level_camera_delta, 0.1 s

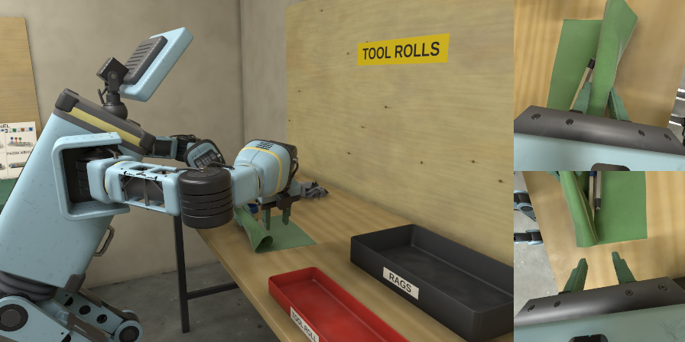R 43 402 1051, -4 94 33, 92 -10 39, 45. L -47 450 1209, 53 83 -16, -82 47 -32, 30. Base. Camera 501, -1 24 97, 100 2 0

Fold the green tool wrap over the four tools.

R500500500 L494506497498502505496 B500500500
